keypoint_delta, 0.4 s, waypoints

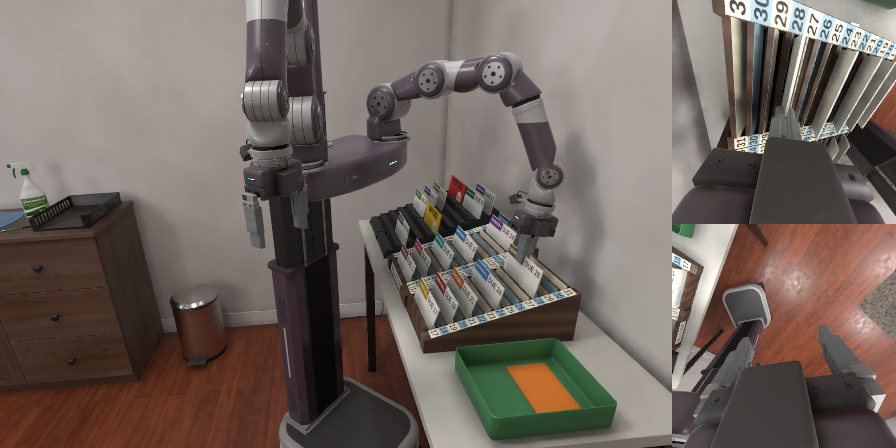R -115 278 681, 0 100 0, -64 0 -77, 94. L 461 498 956, -18 98 -1, -98 -18 -6, 2. Base. Camera 671, -2 37 93, 100 5 0

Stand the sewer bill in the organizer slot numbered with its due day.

R500500500500500500500500500 L497515500484497498514503500 B500500500
